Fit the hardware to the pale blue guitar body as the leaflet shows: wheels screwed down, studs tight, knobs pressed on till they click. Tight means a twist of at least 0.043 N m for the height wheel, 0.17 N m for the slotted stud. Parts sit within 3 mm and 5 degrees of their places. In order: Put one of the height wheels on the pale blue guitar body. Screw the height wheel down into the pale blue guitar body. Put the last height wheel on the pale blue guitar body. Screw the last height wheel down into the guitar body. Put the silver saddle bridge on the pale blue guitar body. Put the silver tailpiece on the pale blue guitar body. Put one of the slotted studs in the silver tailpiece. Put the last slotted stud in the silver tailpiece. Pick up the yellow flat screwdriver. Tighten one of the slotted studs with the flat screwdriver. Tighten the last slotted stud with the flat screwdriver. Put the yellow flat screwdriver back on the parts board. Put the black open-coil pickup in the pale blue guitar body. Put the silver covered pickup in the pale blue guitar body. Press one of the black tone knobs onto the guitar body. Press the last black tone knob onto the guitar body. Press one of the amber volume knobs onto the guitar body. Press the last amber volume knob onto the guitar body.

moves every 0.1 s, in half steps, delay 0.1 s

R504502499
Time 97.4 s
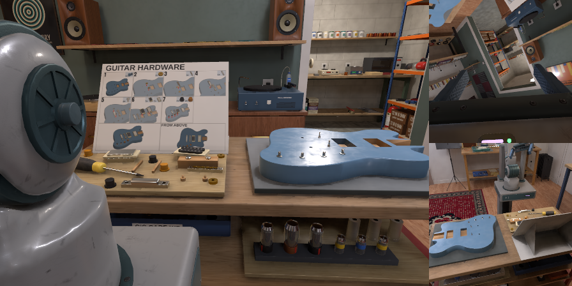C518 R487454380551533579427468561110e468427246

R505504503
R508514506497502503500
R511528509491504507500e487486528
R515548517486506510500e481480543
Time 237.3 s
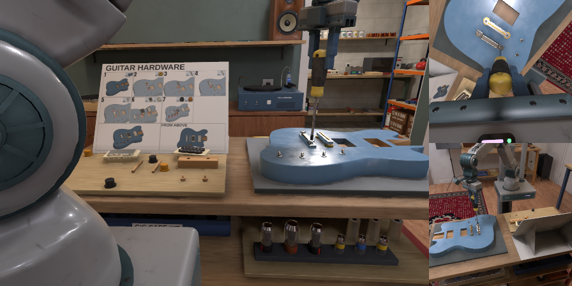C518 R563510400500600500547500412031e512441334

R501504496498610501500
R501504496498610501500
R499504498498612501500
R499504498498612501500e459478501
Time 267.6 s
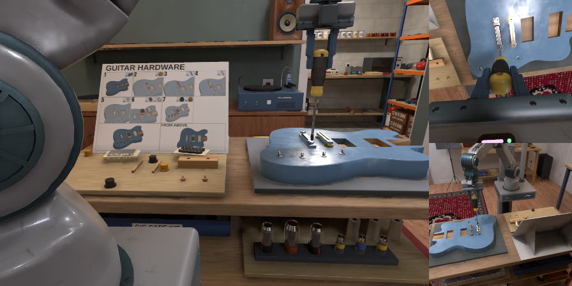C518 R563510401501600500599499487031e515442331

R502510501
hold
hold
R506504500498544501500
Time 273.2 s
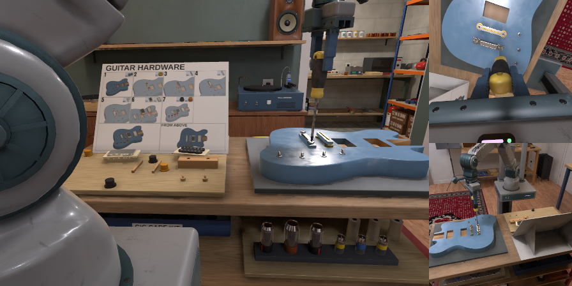C518 R563511400500600500521500402031e511441335

R501504496498612501500
R501504496498612501500
R499504498499610502500
R498504499498610501500
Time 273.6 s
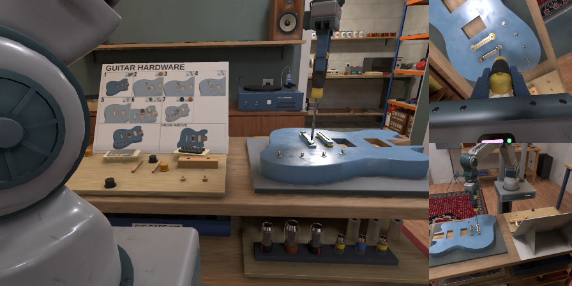C518 R563511399501600500443501418031e507440337

R498504499496612501500
R498504501499612502500
R498504501499612502500
R497504503499602502500
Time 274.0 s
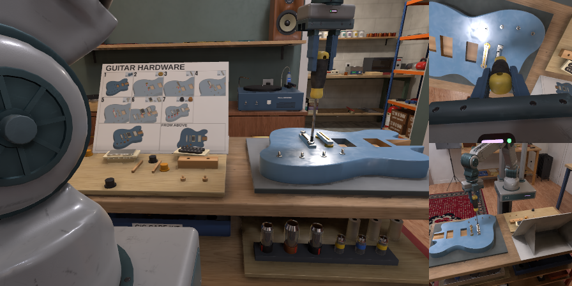C518 R562511398501600500401501484031e503440340

R499500502499562502500
R501496502499516502500
R502494501499482502500
R504494501499458502500
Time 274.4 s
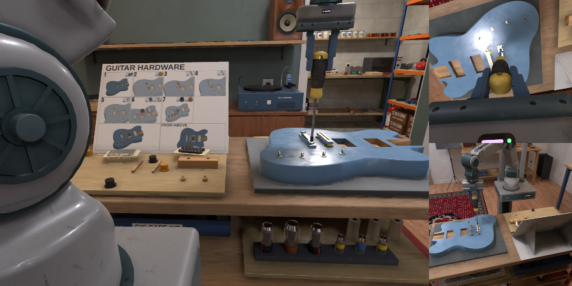C518 R562510398500600500402500519031e500441343

R508498500499426502500e487476475
R509500502500398500500e491474469
R509500502502384499500
R507500504501382502500
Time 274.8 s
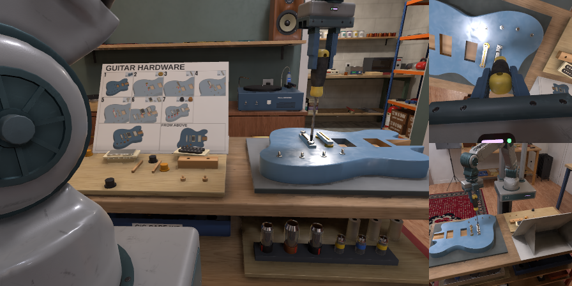C518 R562510398500600499408500461031e504441340

R507502504501380502500
R508502506500380500500
R506500507500380500500
R506500507500382500500
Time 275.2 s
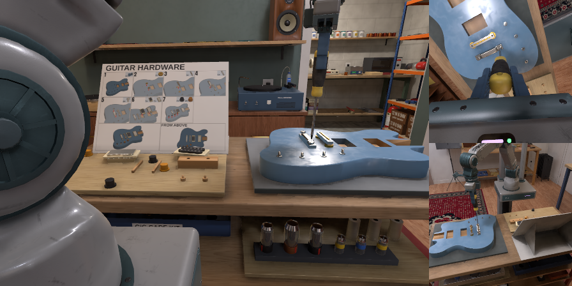C518 R563509399500600499470500404031e507440337

R506504507501382502500
R504502507501380502500
R500502506500380500500
R500502506500380500500
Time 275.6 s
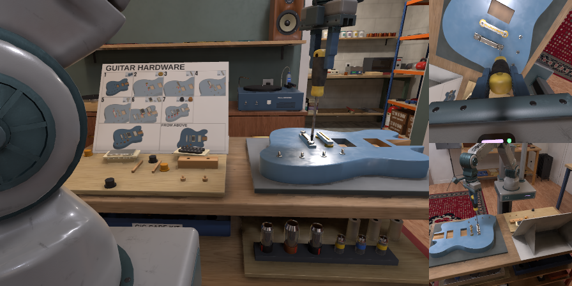C518 R563509400500600500554500416031e511441335

R500502506500380500500
R501502504500388500500
R501502504500430500500
R503502503500474500500
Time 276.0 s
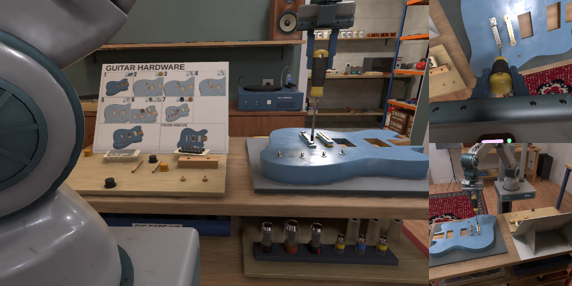C518 R563510401501600500598499482031e514441332

R503502503
hold
hold
R502506501
R502510501
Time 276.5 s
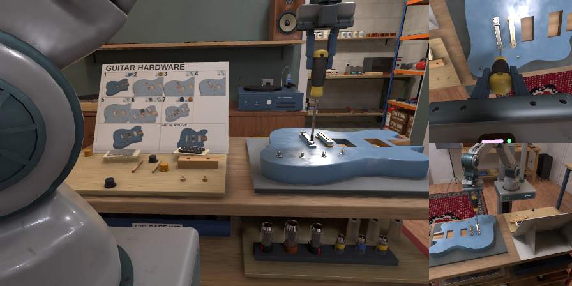C518 R562510401501600500599499486031e514441332

R502508501498498501500
hold
hold
hold
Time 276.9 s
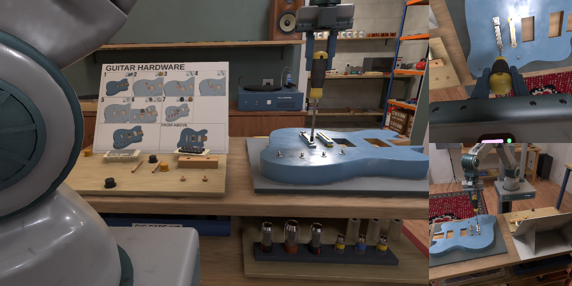C518 R562511401501600500599499487031e514441332

R506504498500546500500
R508504498500590500500e466478499
R508504498500610500500
R506504498498610501500
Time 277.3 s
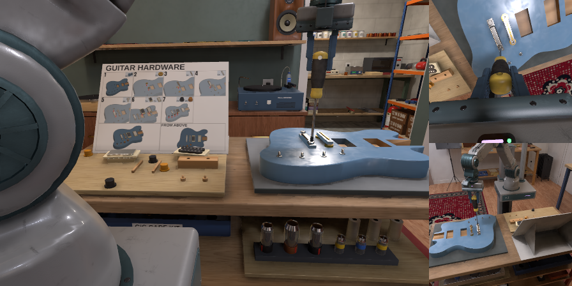C518 R563511400501600500590499457031e513441332

R505504496498612501500
R503504497498612501500
R503504495498612501500
R501504496498610501500
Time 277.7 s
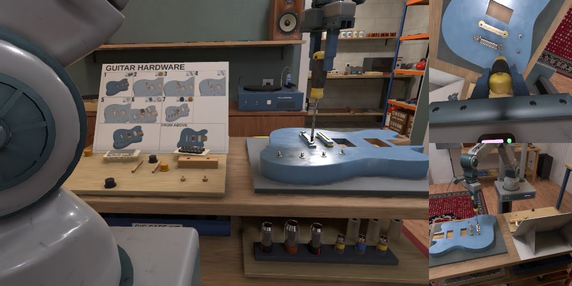C518 R563511400501600500531500405031e510441335

R501504496498610501500
R501504496499612502500
R499504498499612502500
R498504499498612501500
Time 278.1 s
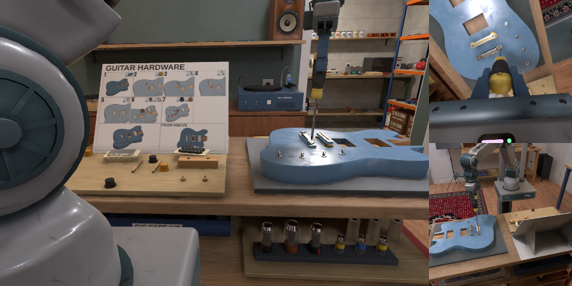C518 R563511399501600500452501412031e506440337

R496504499498610501500
R498504501499610502500
R498504501499612502500
R499504502499604502500e459484503
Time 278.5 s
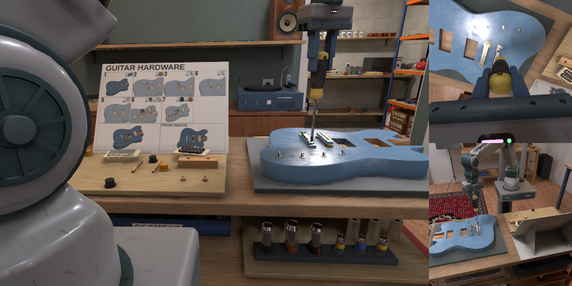C518 R562511398501600500403501474031e502440341

R499500502499562502500
R502496501499516502500
R502494501499482502500
R502494499499458502500
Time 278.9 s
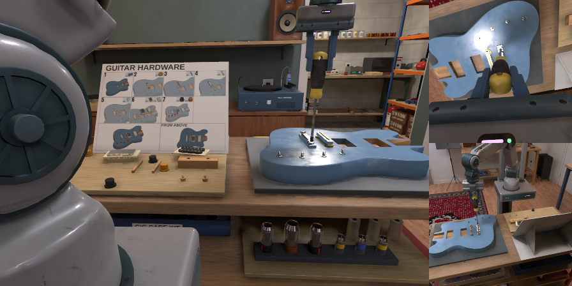C518 R562511398501600500402501521031e500441342

R508496500499426502500
R511500501501398502500
R509502504500384500500
R507500504502382499500
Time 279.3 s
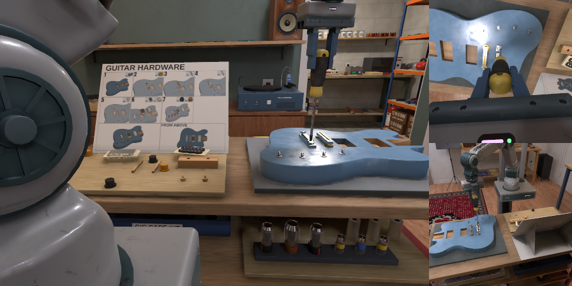C518 R562510398499600499404499471031e503441340

R508500506500380500500
R507502504501380502500
R506502507501380502500
R506502507500382500500
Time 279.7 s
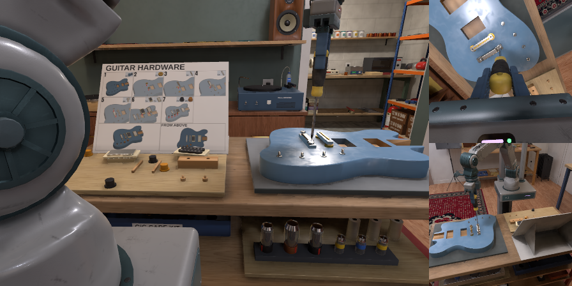C518 R563510399500600499460500408031e507441337

R504502507500382500500
R502502508500380500500
R502502506500380500500e493480475
R502502506498380501500
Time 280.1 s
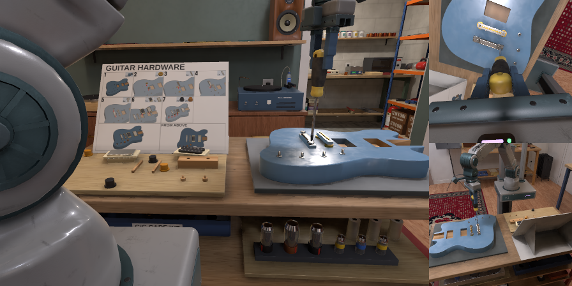C518 R563510400501600500545499410031e510441335

R502502506499380502500
R500502506501388502500
R501502504500430500500
R502502501500474500500
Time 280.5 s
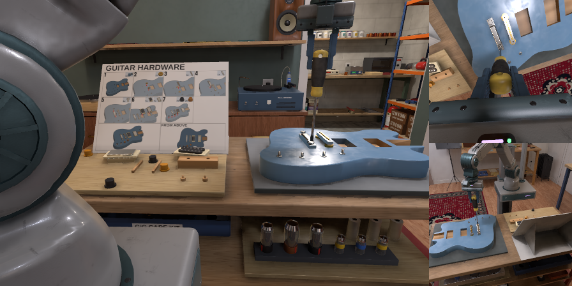C518 R563510401500600500597500475031e514442332

hold
R502502501
R502500501500500500500
R502502501
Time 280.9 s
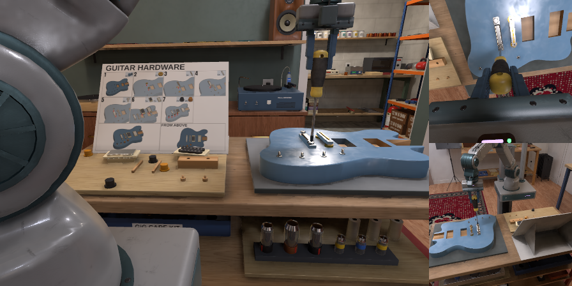C518 R562510401501600500599499486031e515442332

hold
R504506501
R504508501
hold
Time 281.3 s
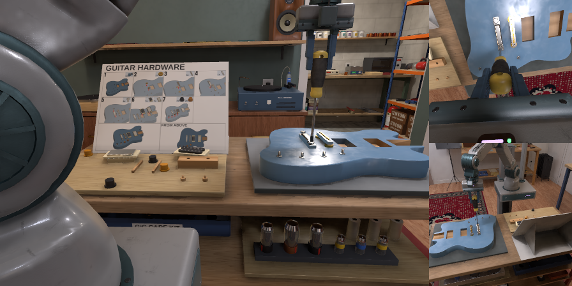C518 R562510401501600500599499487031e515442331

R505506503
hold
R502504501
R502504501
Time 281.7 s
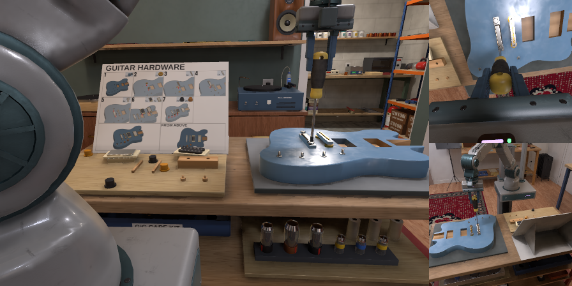C518 R562511401501600500599499487031e515442332

R504504501500506500500
R506504500500544500500
R506504500500586500500
R506504500498608501500
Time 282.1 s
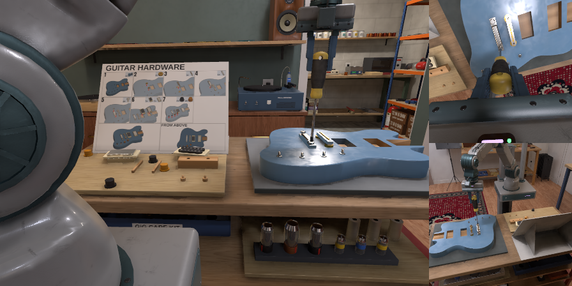C518 R563511400501600500594500466031e514441332

R506504498498612501500
R505504496498612501500
R505504495500612500500
R503504495498612501500
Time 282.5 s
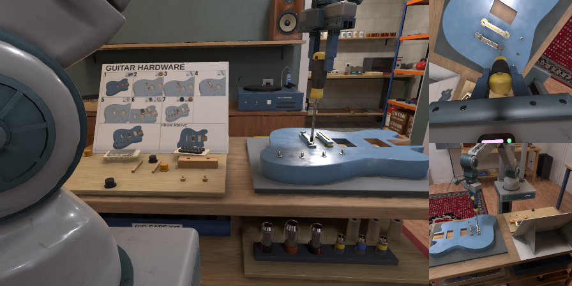C518 R563511400501600500540500409031e511441335

R501504498498612501500
R501504498498612501500
R499504496498610501500e459478501
R499504498499610502500
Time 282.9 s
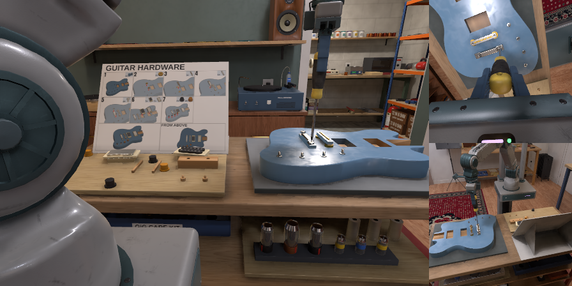C518 R563511399501600500461501408031e507441337

R499504498499612502500
R498504499499612502500
R496504501498612501500
R496504501499610502500
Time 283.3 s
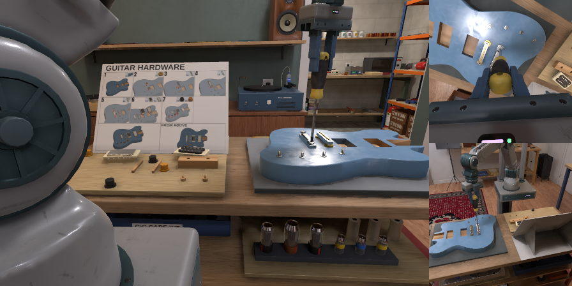C518 R562511398501600501406501465031e504440339

R497504503499602502500
R499500502499562502500
R501496502499516502500
R502494501499482502500
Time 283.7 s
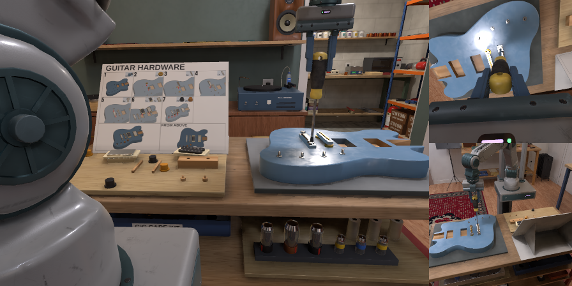C518 R562511398501600500402501521031e500441342

R504494499499460502500
R508498500499426502500
R509500502501398502500
R509500504501384502500
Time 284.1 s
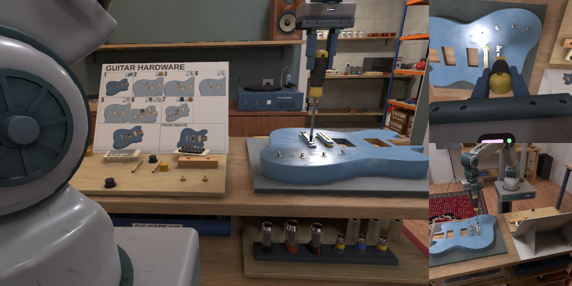C518 R562510398500600499402499481031e502441341

R507500504500380500500
R508502506500380500500
R508502506501382502500
R508500506501382502500
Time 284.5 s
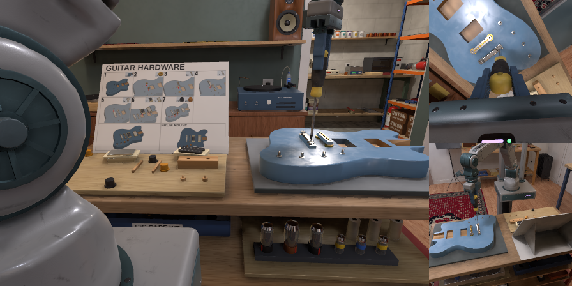C518 R563510399500600499451499413031e506441339

R506502507501380502500
R504502507500380500500e492476473
R504502505500380500500
R502502506501380502500
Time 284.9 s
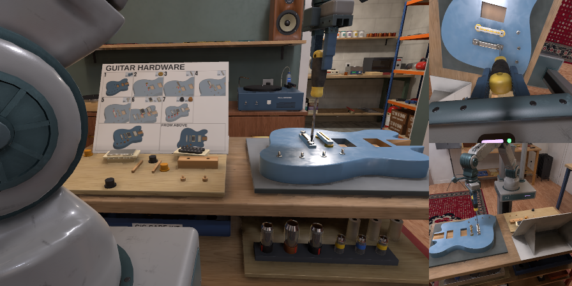C518 R563510400501600499535499406031e510441336

R500502506501380502500
R500502506500382500500
R499502504500390500500
R501502504500428500500
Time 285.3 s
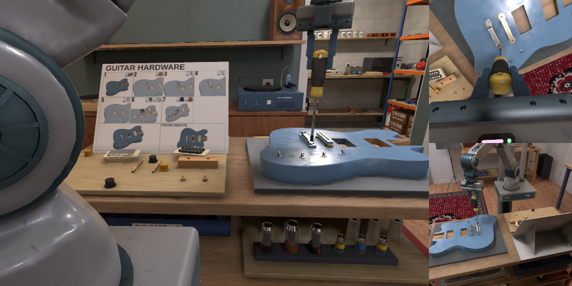C518 R563510401501600500594499465031e513441333

hold
hold
hold
R502506501
R502510501
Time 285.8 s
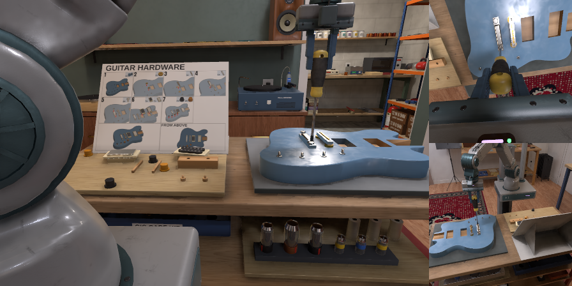C518 R562510401501600500599499486031e514441332

R502510501500498500500
hold
hold
hold
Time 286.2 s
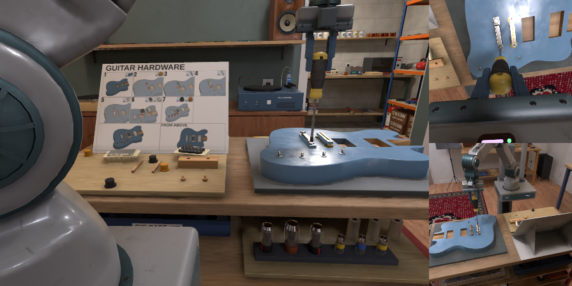C518 R562511401501600500599499487031e514441332

R506506500498546501500
R508506500500592500500
R508506498500612500500
R508506498500614500500
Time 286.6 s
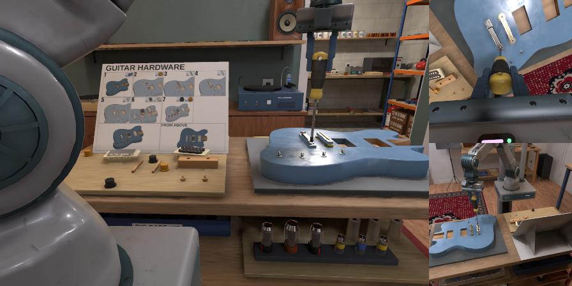C518 R563511400501600500585499448031e513441333

R505506496498616501500
R505506496498616501500
R503506495498614501500
R501506496498614501500
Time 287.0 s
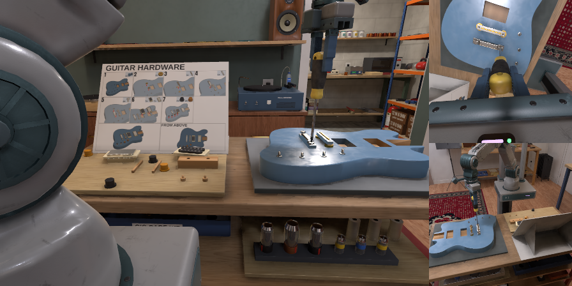C518 R563511400501600500520500402031e510441336

R501506496498614501500
R499506496498614501500e459480501
R499506496499614502500
R499506498499610502500
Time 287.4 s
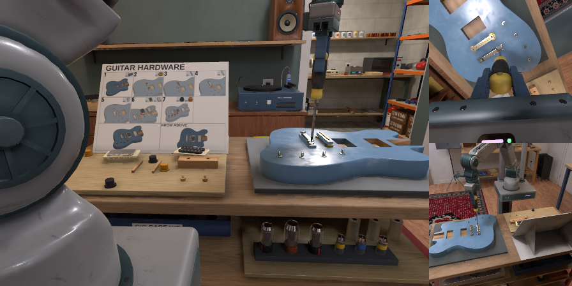C518 R563511399501600500442501419031e506440338

R498506501499582502500
R498506501499550502500
R500506500499532502500
R500506500499530502500
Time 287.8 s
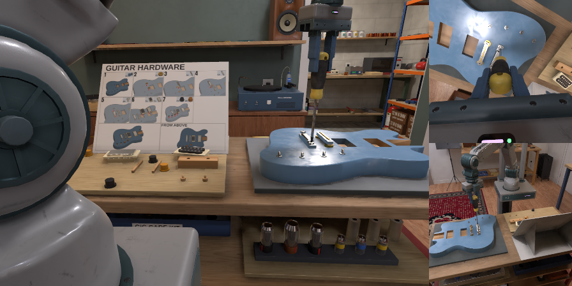C518 R562511398501600500409501458031e504440340

R501506502499530502500
R500506500499530502500
R501506502499530502500
R501506502499528502500
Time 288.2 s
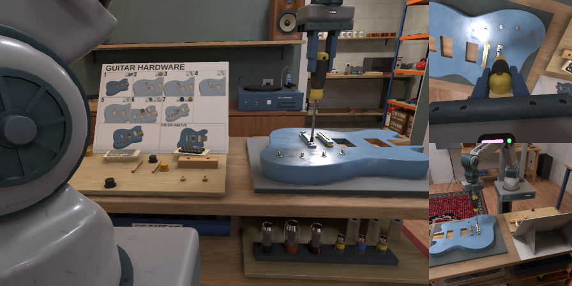C518 R562511398501600500403501478031e502440340

R501506502499522502500
R504502501500494500500
hold
hold
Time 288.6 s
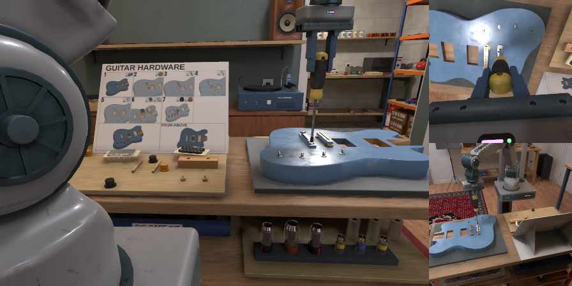C518 R562511398502600500402502482031e502440341

R504502501
hold
R502502501500504500500
R502502501500512500500
R502504501500520500500
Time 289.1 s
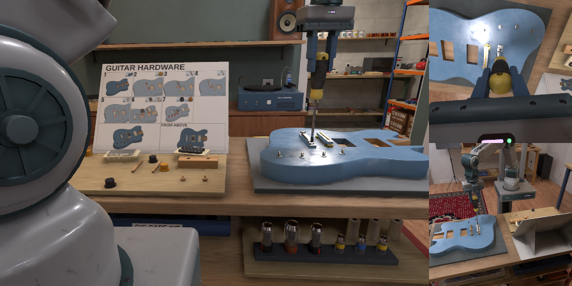C518 R562511398501600500401501483031e502440341

R502504501500522500500
R502504501501520502500
hold
R503504503498506501500
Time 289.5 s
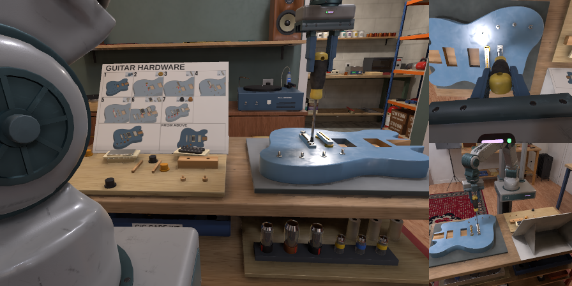C518 R562511398502600501400502496031e501440341

hold
hold
R504502501501494502500
R504502501501486502500
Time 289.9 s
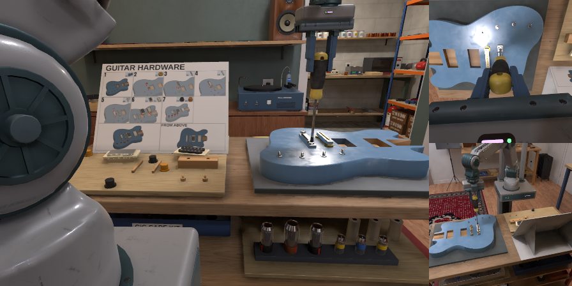C518 R562511398502600500400502497031e501440341

R504498501500486500500
R502492501
R504486501500498500500
R505484503500492500500
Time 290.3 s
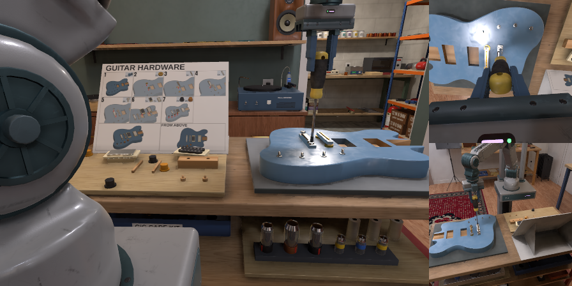C518 R562510398501600500401501490031e501440341

R506490513498462501500
R507496525498428501500
R507502531498410501500
R507500531500406500500
